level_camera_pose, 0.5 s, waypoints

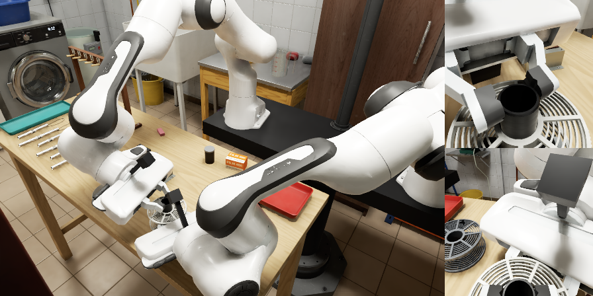R -134 509 498, 86 34 -39, -41 0 -91, 24. L -118 552 482, -53 26 81, 83 0 55, 32. Camera 614, 0 58 81, 100 0 0
R467627375586534461459500409024 L470638370447526581583500555032

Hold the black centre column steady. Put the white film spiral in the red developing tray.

R466627375586534461459500409040 L470638370447526581583500555024
